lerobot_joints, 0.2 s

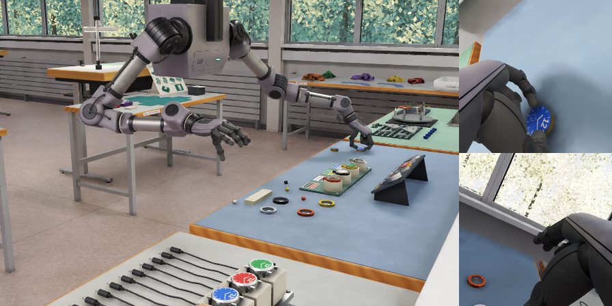R joints -42 22 135 -25 -22 55, 363 -300 190, 61 13 -78, 79 -16 59, 96, tips 15 -12 123, 26 105 124, 5 106 125, -16 106 122, -40 102 103. L joints 17 44 55 58 -46 -27, 485 652 6, 0 1 -100, -100 -8 0, 17, tips 15 -23 109, 23 -67 110, 5 -44 68, -11 -40 60, -27 -37 55. Torso joints 547. Base. Camera 1129 -1619 563, -49 83 -24, 86 51 1
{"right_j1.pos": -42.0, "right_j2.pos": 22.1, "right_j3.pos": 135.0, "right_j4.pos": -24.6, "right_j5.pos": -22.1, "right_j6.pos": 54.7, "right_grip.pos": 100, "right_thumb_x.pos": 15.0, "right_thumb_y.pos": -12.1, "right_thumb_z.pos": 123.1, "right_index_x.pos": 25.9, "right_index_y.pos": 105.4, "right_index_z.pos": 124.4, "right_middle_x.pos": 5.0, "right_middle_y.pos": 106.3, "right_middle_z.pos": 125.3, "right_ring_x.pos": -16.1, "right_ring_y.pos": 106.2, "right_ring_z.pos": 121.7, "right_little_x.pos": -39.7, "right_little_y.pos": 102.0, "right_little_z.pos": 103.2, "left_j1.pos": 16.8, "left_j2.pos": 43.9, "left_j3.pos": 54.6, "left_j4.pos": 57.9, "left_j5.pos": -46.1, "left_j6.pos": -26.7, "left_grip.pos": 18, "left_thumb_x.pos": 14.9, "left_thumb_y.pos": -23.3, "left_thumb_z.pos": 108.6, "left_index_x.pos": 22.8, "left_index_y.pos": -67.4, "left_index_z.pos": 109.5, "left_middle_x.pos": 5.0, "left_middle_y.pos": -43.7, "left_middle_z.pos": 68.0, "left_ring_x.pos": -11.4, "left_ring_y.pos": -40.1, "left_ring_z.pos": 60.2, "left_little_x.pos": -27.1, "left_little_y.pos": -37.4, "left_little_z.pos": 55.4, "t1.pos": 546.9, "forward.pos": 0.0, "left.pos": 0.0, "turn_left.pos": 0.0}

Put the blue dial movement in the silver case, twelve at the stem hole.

{"right_j1.pos": -42.0, "right_j2.pos": 22.0, "right_j3.pos": 135.1, "right_j4.pos": -24.6, "right_j5.pos": -22.1, "right_j6.pos": 54.6, "right_grip.pos": 100, "right_thumb_x.pos": 15.0, "right_thumb_y.pos": -12.0, "right_thumb_z.pos": 123.1, "right_index_x.pos": 25.9, "right_index_y.pos": 105.4, "right_index_z.pos": 124.4, "right_middle_x.pos": 5.0, "right_middle_y.pos": 106.3, "right_middle_z.pos": 125.3, "right_ring_x.pos": -16.1, "right_ring_y.pos": 106.2, "right_ring_z.pos": 121.8, "right_little_x.pos": -39.7, "right_little_y.pos": 102.0, "right_little_z.pos": 103.2, "left_j1.pos": 16.5, "left_j2.pos": 44.1, "left_j3.pos": 55.1, "left_j4.pos": 57.9, "left_j5.pos": -46.3, "left_j6.pos": -26.2, "left_grip.pos": 2, "left_thumb_x.pos": 16.3, "left_thumb_y.pos": -28.6, "left_thumb_z.pos": 106.4, "left_index_x.pos": 22.7, "left_index_y.pos": -62.0, "left_index_z.pos": 107.5, "left_middle_x.pos": 5.0, "left_middle_y.pos": -43.7, "left_middle_z.pos": 65.0, "left_ring_x.pos": -11.4, "left_ring_y.pos": -41.1, "left_ring_z.pos": 57.2, "left_little_x.pos": -27.1, "left_little_y.pos": -37.4, "left_little_z.pos": 53.4, "t1.pos": 546.9, "forward.pos": 0.0, "left.pos": 0.0, "turn_left.pos": 0.0}
